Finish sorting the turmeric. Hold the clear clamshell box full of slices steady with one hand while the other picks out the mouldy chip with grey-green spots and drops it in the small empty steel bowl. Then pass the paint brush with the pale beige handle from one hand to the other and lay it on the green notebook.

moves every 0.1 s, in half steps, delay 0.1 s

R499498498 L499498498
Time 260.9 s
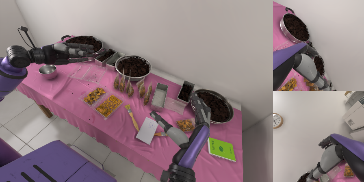C548 R554617335472509596589466530168t526482716i537682718m507683719r478684713l451681680e495663150 L434620435600502507507460408168t526518716i537318718m507317719r478316713l451319680e281685354

Li499500500m500503500
Li496500500m500534497r500518502l500504502
Li493500499m501577474r501572489l503539511
Li492500499m503593433r503602448l510593492
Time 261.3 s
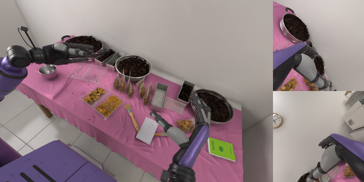C548 R554617335472509596589466530168t526482716i537682718m507683719r478684713l451681680e495663150 L434620435600502507507460408163t526518716i534318718m507341718r478330714l451323682e282685354

Li494499499m503564426r504584408l513604443
Lm503525450r503536421l508563421
Li499500500m501505481r501506460l502515440
L499498498m501501490l500499479
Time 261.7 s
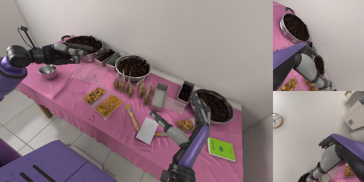C548 R554617335472509596589466530168t526482716i537682718m507683719r478684713l451681680e495663150 L434620435600502506507460409122t526519716i527317717m511424639r482430621l463435620e281685354

Lm500500492r501500497l502500496
Lm500500495l501500497
Ll501500497
Ri502500500m501500500r500478502l501494503 Ll501499497
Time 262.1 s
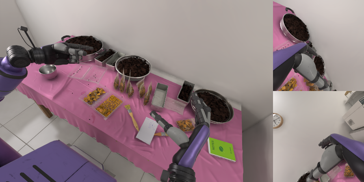C548 R554617335472509596589466530168t526482716i537682718m507683719r478684713l451681680e495663150 L434620435600502507507460408122t526519716i527317717m511424630r483430616l463433608e281685354

Ri503500500m502500500r500432488l504453511 Ll501499498
Ri504500500m503500500r503396442l511404488 Ll500499498
Rm503500500r505417413l512399437
Rr504464424l507443421
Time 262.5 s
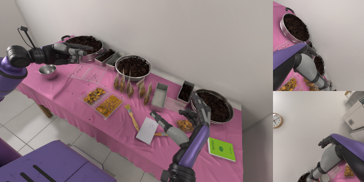C548 R554617335472509595589467530168t526481716i541682718m510683719r480586675l459599680e495663150 L434620435600502507507460408122t526519716i527317717m511424630r483430615l463432605e282685354

Rl502488447
Rl499505482
Rr500500496l500502493
Rl501501495
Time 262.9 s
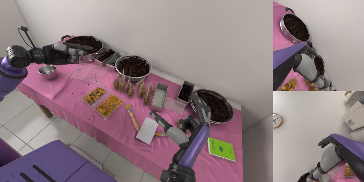C548 R554617335472509596589466530168t526481716i541682718m511683719r483570618l462568609e494663150 L434620435600502507507460408122t526519716i527317717m511424630r483430615l463432605e282685354

Rl501500497
R497502497499498498500l501500498 L499500498
R495504498500496496500 L499502496503502503500
R490508502499494492500t500508502i500489501m500492500 L500506494507508506500t500492501i500515502
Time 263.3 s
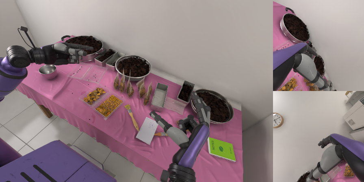C548 R554617335471510595589465531168t526481716i541682718m511683719r483570616l463569605e496662149 L434621435600502506507461408122t526519716i527317717m511424630r483430615l463432605e282685354

R481514507499490485500t500512502i500485501m500488500 L502512493511512506500t500488501i500519502
R478514510498488484500t500511501i500487500m500488500 L502516493512512508500t500487501i500516501
R482516509496488484500t500511500i500489500m500488500 L501516491512512510500t500487500i500512500
R484514508496486484500t500509499i500488500m500488500 L499514492512512510500t500487500i500512500
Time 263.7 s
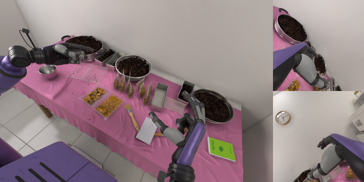C548 R550620337466514593582456537148t527494718i541666719m511670719r483570616l463569605e510649142 L435624433600508499501469405098t526505718i527337719m511424630r483430615l463432605e274681358

R478514510495484482500t500510500i500488500m500488500 L499514492512514510500t500488500i500512500
R475520514495484481500t500511500i500489500m500488500e614420523 L501516491513516512500t500487500i500512500
R472520515496482478500t500512500i500488500m500488500e608428536 L503520490516518513500t500488500i500512500
R472520517496480478500t500510500i500488500m500488500 L503522490518518513500t500489500i500512500
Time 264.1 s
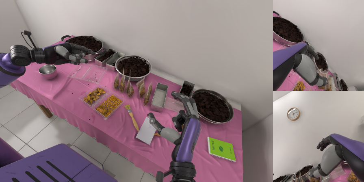C548 R544625340459522588570446546118t527508718i541650719m511654719r483570616l463569605e532628140 L435628431598517489493478403073t527488718i527354719m511424630r483430615l463432605e265675365

R470520518496480478500t500510500i500488500m500488500 L501520491518518513500t500489500i500512500
R470520516493480477500t500510500i500488500m500488500 L500520489516518515500t500489500i500512495
R469520514493480477500t500510500i500488500m500488500 L500520489516518515500t500490500i500512488
R470518516495480476500t500510500i500488500m500488500 L502520489518518514500t500491499i502512480e480446561
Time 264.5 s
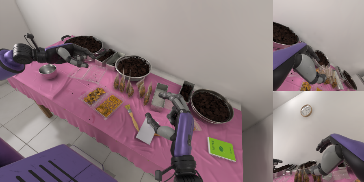C548 R537631344451532581552436557089t527521718i541634720m511638719r483570616l463569605e550612146 L436634428593529478480490402050t526474718i527371716m511424630r483430615l463432605e256664375

R470518516495482476500t500510500i500488500m500488500 L504522488516518515500t500490492i502510485e486446559
R469516514495482476500t500510500i500488500m500488500 L504520488516518515500t500490487i502510492e493450554
R468514512495482476500t500510500i500495500m500488500 L502516489518518513500t501492486i501510498e497452553
R469514510494482479500t500511500i500495500m500495500 L502518489516516513500t501492487i500506499e501458549
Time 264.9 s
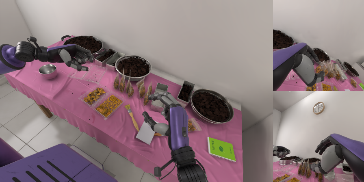C548 R530636348448543573530429564060t527534718i541618720m511622719r483570616l463569605e564599156 L437640425586542470467501406030t527461707i529385698m511424630r483430615l463432605e250653385

R473512508495484481500t500511500m500495500e556442569 L503518490513514512500t502490491i500505500e506464543
R481508501496488484500t499500500i500499500m500499500e540460555 L501510491512512508500t501491495
R488504496498492488500t500508498i500494499m500493498r500501497l500500497e528476539 L499508492509508507500t501493498
R489500494499494492500t500505500i500499500m500499500r500501500l500500499e522484535 L500506494507506506500t500495499
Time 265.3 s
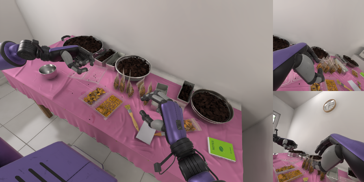C548 R524641350447553566513428568048t526542718i541616720m511616719r483570616l463569605e573589166 L438644423579551467458507410016t529450696i530391698m511424630r483430615l463432605e249645392

R487500494499492492500t500509499i500497499m500497499r500500499l500500499e521486533 L502506493507508506500t500496500
R487502494496492491500t501515497i499494498m500494498r500501496l500501496e525470538 L502506495507508506500t500495499i500502499
R487502494496492489500t500501500i501500500m500499500r500500501l500500501e521482537 L502508493507508506500t501493499i501505498m500500497r500499497l500499497
R485504495497492486500t499495501i501504501m500504501 L499508492508508505500t501500500i501502499m499500500r500499500l500500499
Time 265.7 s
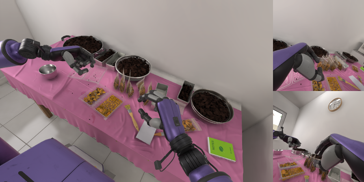C548 R522643352446557562504428569027t527557716i541609718m511610717r483571612l462569601e578584173 L438646422575556465452509413010t529444695i530391698m511424630r483430615l463432605e249642396

R481506496499492485500 L501508491508508505500t501498499i502505498m499500497r500499498l501499497
R483504500499492485500l501500501 L503506490508508505500t500503500i500499500m499499502r500500502l501500501
R484506502498494488500 L503510490509508507500t500501501i500499501
R482506503499494487500 L502512493509510507500
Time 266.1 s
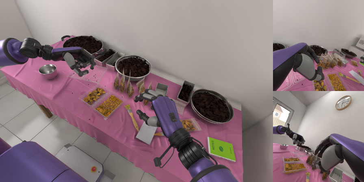C548 R518646354448564557492430571040t526549717i542615719m511615719r483571616l463569604e579586176 L438649420570562464446513417007t530443695i531394697m510424628r483429614l463431603e250639399

R482506503499492487500 L503510490509510507500l500500501
R481508505499492487500 L503510490509510507500m500500501
R480510510499492485500 L503510490510510509500
R478508510501490485500e508544538 L503512490510510509500
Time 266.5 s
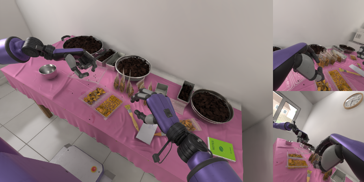C548 R514649355451570552480433571040t526549717i542615719m511616719r483571616l463569604e580589180 L439653419563569464439515422009t530444696i531392698m510424630r483429616l463432604e252636402

R476508511501490485500e508544544 L504512488512512508500
R473512513500488483500e511540551 L506514487512514510500
R470510516499488481500e512538555 L504516488512514510500
R467512515498486479500e512536560 L506516487515514511500i499500500
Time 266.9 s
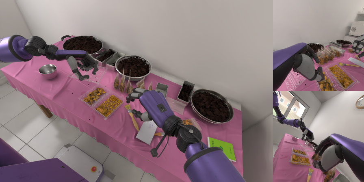C548 R509653359455577546464437569040t526549717i542615719m511616719r483571616l463569604e582594187 L440657416554577465430517430009t530444696i531392698m510424630r483429616l463432604e255633406

R463514516500484477500e510544567 L504518483518516513500
R464516518500484477500 L506518483518518513500
R462516519500484477500 L506522483516518513500
R460514519500484477500 L508522482516518513500i500501500
